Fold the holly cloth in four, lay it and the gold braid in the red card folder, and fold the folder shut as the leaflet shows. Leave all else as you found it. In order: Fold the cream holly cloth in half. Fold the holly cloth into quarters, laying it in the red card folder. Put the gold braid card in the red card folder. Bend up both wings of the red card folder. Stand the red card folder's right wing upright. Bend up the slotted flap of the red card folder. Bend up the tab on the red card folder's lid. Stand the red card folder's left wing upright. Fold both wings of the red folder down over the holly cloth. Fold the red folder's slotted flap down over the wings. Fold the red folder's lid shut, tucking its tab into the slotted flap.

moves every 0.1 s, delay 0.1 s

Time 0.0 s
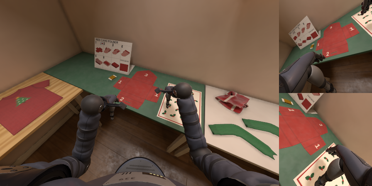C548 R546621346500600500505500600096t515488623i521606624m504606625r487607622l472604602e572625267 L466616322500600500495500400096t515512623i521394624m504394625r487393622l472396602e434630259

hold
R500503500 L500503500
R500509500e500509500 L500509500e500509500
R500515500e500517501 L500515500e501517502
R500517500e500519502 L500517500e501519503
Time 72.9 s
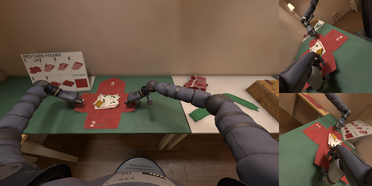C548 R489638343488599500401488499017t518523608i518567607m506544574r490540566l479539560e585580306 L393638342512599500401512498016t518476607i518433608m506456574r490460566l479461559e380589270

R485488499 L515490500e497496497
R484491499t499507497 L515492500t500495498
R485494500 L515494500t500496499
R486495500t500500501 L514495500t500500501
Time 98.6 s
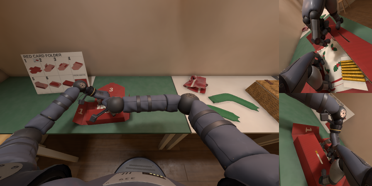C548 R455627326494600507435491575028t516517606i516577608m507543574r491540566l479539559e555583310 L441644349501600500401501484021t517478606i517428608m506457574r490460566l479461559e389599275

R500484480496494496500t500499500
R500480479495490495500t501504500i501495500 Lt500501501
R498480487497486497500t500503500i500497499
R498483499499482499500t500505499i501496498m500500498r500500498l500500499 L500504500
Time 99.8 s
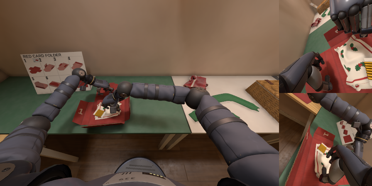C548 R460624325500600500402500522021t516522606i517572608m507543574r490540565l478539559e563576312 L439631365500600499405500468024t517480607i517425608m506457574r490460566l479461559e395594286

R501514500500493500500 L500493523501480500500
R501513499500494501500 L500495521500480500500
R501513500500494500500 L500497521500481501500
R500513500500495500500 L500498521501481501500
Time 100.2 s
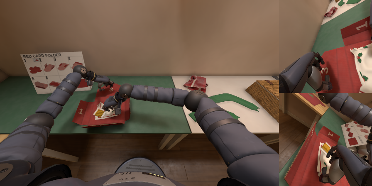C548 R460630325500600500401500511021t516522606i517572608m507543575r490540566l479539559e563580311 L439629375501600499418500442024t517480606i517426607m506457574r490460566l479461559e397594289

R500513500500496500500 L499498522501481500500
R500513499500496500500 L498500522500481500500
R500512499500496500500 L499502522499481501500
R500512500500496500500e498502499 L499503522499481502500
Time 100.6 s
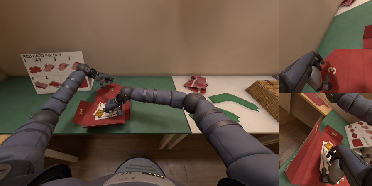C548 R460636325500600500400500505021t516522606i517572608m507543575r490540566l479539559e562582310 L439628385500600499438499422024t517480606i517426607m506457574r490460566l479461559e400593292

R500511500500497500500 L499505522499482502500
R500510500500497500500 L498507522498482502500
R500511499 L498510520497482502500
R500511500500498500500 L498510520496482502500
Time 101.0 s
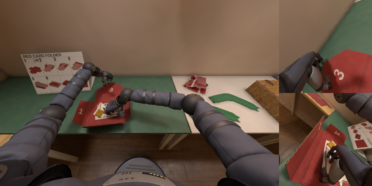C548 R460641325500600500400500500021t516522606i517572608m507543575r490540566l479539559e561584309 L438631394499600495462495408024t517480606i517426607m506457574r490460566l479461559e407592298

R500509500 L497512520496482502500
R500508500500499500500 L497513519496483501500
R501507500 L497512515496486501500
R501505500 L498509510497489501500
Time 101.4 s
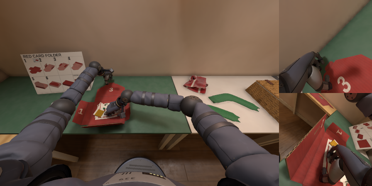C548 R460644325500600500400500498021t516522606i517572607m507543575r490540566l479539559e560586308 L436636402499599488486488402024t517480606i517426607m506457574r490460566l479461559e416589305

R501505500 L499505506
hold
L500501501500500500500
Ri500500502 L500501500
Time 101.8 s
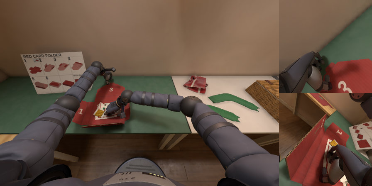C548 R459644326500600500400500498021t516522606i517572607m507543575r490540566l479539559e559586308 L436638404499599486494486401024t517480606i517426607m506457574r490460566l479461559e420587308

Rt501500501 L500501500
L499506500
Ri499501502 L499512500
L500515500
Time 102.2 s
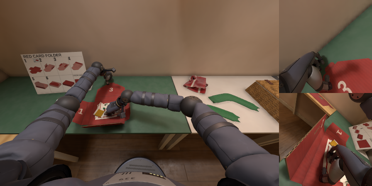C548 R459644326500600500400500498020t517522606i517571607m507543575r490540566l479539559e559586308 L436640404499599486494486401024t517480606i517426607m506457574r490460566l479461559e421588308

L499514500500499500500
L499509498
Ri499502502 L500503496
L500501495
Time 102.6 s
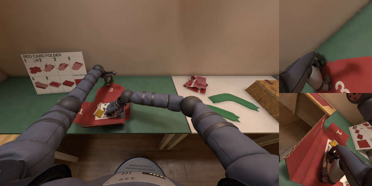C548 R459644326499600500400499498020t517522606i517571607m507543575r490540566l479539559e559586308 L436644403500599486494486401024t517480606i517426607m506457574r490460566l479461559e422589308

L500500496
L500496497498500500500
Rt500499501 L500492498496500500500
L501487500495500501500i500503500
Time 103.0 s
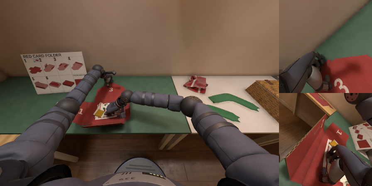C548 R459644325499600500400499498020t517522606i517571607m507543575r490540566l479539559e559586308 L436643402500599485495485401025t517480606i516423608m506457574r490460566l479461559e420590306

Ri499503503 L501484499494500501500
L501480498494501500500i501505499
L500478496494501500500i501505499
L500477495494500500500i501506498
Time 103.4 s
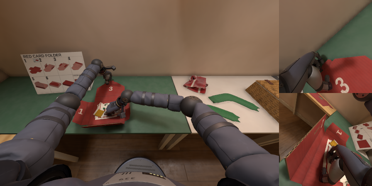C548 R459644325499600500400499498021t517522607i517571608m507543575r490540566l479539559e559586308 L436635401499597477494477403025t517480606i516423609m506457574r490460566l479461559e422585310

L501477493495500500500i501507498
Ri499504502 L501477491497500500500
R502506500500500499500 L501478489498500500500i501507498e487495498
L501478487i501508498
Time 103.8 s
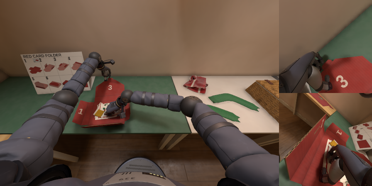C548 R459644325499600500400499498021t517522607i517571608m507543575r490540566l479539559e559586308 L436625398499596472495472404025t517480606i516424608m506457574r490460566l479461559e420581311

L501477486i501508499
Rt500499500 L502476484
Ri499504502 L502476482
L502476481i500502500
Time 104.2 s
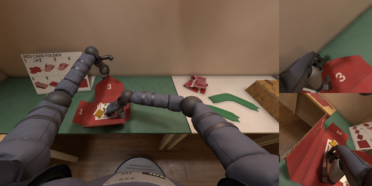C548 R459644325499600500400499497021t517522606i517572607m507543575r490540566l479539559e560586308 L437615392499596472495471404022t517480606i517429607m506457574r490460566l479461559e414580309

Ri499504503 L502477480
L502480482i500500501
L501485486i500499500
Rt500500501 L501492493i500499500
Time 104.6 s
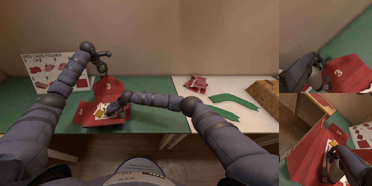C548 R459644325499600500400499497021t517522606i517572607m507543575r490540566l479539559e560586308 L438605384499596471495471404022t517480606i517429608m506457574r490460566l479461559e409581306

Ri499505503 Li500499499
Li500499500
hold
Li500498500
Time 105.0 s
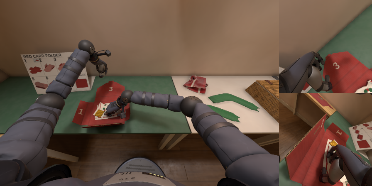C548 R459644325499600500400499498021t517522606i517572607m507543575r490540566l479539559e560586308 L438604383499596471495471404023t517480606i517428607m506457574r490460566l479461559e408581306

hold
L499501501
hold
Rt500499501 L499501502
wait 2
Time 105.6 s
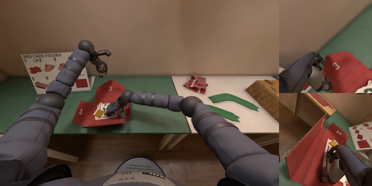C548 R459644325499600500400499498020t517522606i517572607m507543575r490540566l479539559e560586308 L438604383499596471495471404024t517480606i517426607m506457574r490460566l479461559e408581306

hold
L499507509
L498515518501500500500
L497523526
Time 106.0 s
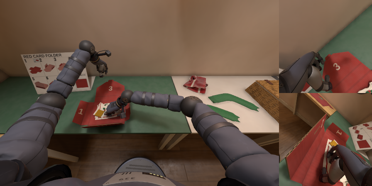C548 R459644326499600500400499498020t517522607i517572607m507543575r490540566l479539559e560586308 L438606386499596471495471404024t517480606i517426607m506457574r490460566l479461559e409580306

Rt500498500 L496528530
L497533529501500500500
L497535527
L497538524
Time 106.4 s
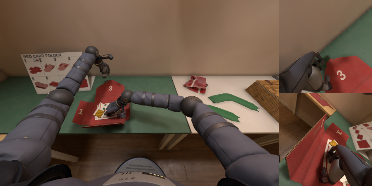C548 R459644325499600500400499497022t517521606i517572607m507543575r490540566l479539559e560586308 L436618397499596472494472404024t517480606i517426607m506457574r490460566l479461559e417579311

L498539520
Rt500500501 L498536513
L498532507
L499529503502500501500
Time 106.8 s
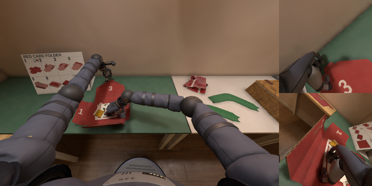C548 R459644325499600500400499497021t517521606i517572607m507543575r490540566l479539559e560586308 L435633404499596472494472404024t517480606i517426607m506457574r490460566l479461559e427577315

L500527501502500500500
Ri499504503 L500518498502500500500
L500508494
L500504491503500500500
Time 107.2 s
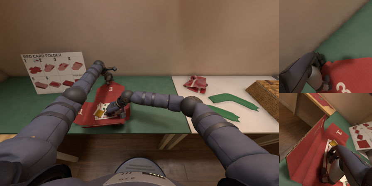C548 R459644325499600500400499498021t517522607i517572608m507543575r490540566l479539559e560586308 L436642403498597474494474404024t517480606i517426607m506457574r490460566l479461559e430580315

L500503491506500499500
L500504494511500499500
L499505498516500499500
L499506499517500498500e475522475
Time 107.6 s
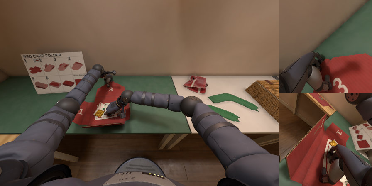C548 R459644325499600500400499498021t517521607i517572608m507543575r490540566l479539559e560586308 L436643401499599487494487401024t517480606i517426607m506457574r490460566l479461559e420590307

L500505499516500498500t500498501i500503500
L500503499514500499500t500494500i500506498m500500499r500500499l500500499
L500502499513500499500t501488497i502513495m500500497r500500497l501500497
L500500499512500499500t502482495i503518492
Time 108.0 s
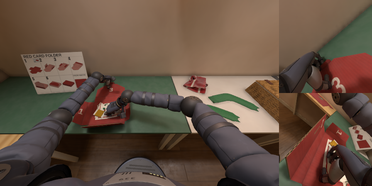C548 R459644326499600500400499498021t517521607i517572608m507543575r490540566l479539559e560586308 L436644401500600509494509401019t516476605i517428607m506457573r490460566l478461559e411598297

Rt500501500 L501500498511500499500t502485495m500500497r500500497l501499497
L501501497509500499500t502487496i502513495m500500497r500500497
L500502497505500499500t501493499i501507499m500500497r500500497l500500498
L500503498499500500500t501494499i500505501m500500497r500500497l500500498
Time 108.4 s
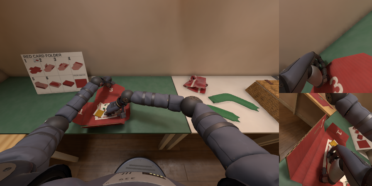C548 R459644325499600500400499498021t517522606i517572608m507543575r490540566l479539559e560586308 L436644400501597523494523403000t518458600i520445600m507457569r490460562l479460555e408603290

L500504499495500500500t499510505i498493507m500500506r500500505l500501505
L500505499491500501500t499510505i498492506
L500505499489500501500i498490506r499499504
Rt500499500 Li499493504r500500501
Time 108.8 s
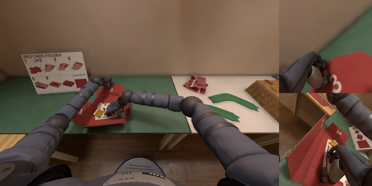C548 R459644326499600500400499498021t517522606i517572608m507543575r490540566l479539559e560586308 L437644399501599515494515401002t518466605i518440607m507457574r490460565l479461559e408602291

L500502500497500500500i499496503
Lt500502501
hold
hold
L499497503499500500500t500509501i499490500
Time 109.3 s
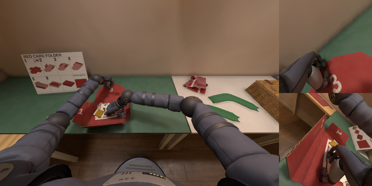C548 R459644326499600500400499498021t517522606i517572608m507543575r490540566l479539559e560586308 L437644399501599511494511401006t517468607i517436609m507457574r490460566l479461560e409600294

L498489505498500500500t499517501i498480499
L497474504497503500500t497515500i498483498
L496462499496506501500t498508499i499495498
L494457495495509501500t500501499i500503499
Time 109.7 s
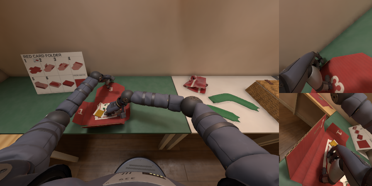C548 R459644325499600500400499498021t517522606i517572608m507543575r490540566l479539559e560586308 L436639399501600508493508401029t516482608i516419608m507457574r490460566l479461560e409598295

L493458492495512501500
L490465489496516501500
L488476486497518500500
Rt501500500 L485488483498519500500
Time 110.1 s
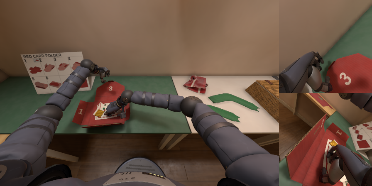C548 R459644325499600500400499498021t517522606i517572608m507543575r490540566l479539559e560586308 L433622395500600502475502403029t516483607i516422607m507457574r490460566l479461560e403590297

L483497481500519500500
L481502479501519499500
L479502478501519498500
Rt499500500 L479502478501519499500
